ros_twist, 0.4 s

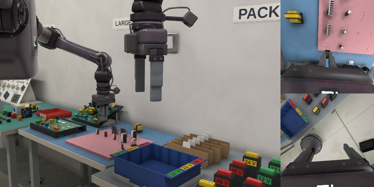R 390 -424 322, 0 0 -100, 0 -100 0, 110. L 402 403 65, 1 0 -100, -84 -54 -1, 8. Base. Camera 230 -999 409, 24 96 -16, 97 -24 0

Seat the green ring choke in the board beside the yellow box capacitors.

right_twist: {linear: {x: -0.001, y: 0.000, z: 0.000}, angular: {x: 0.00, y: 0.00, z: 0.00}}
right_gripper: {position: 0.110}
left_twist: {linear: {x: -0.198, y: 0.146, z: 0.021}, angular: {x: 0.00, y: 0.00, z: 0.00}}
left_gripper: {position: 0.005}
cmd_vel: {linear: {x: 0.000, y: 0.000}, angular: {z: 0.000}}
